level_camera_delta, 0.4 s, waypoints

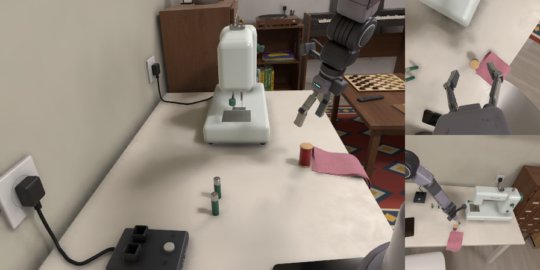R 219 277 603, -18 94 28, 82 -2 57, 60. Camera 1156, -3 45 89, 100 7 0

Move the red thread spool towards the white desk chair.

R501526502488454483500
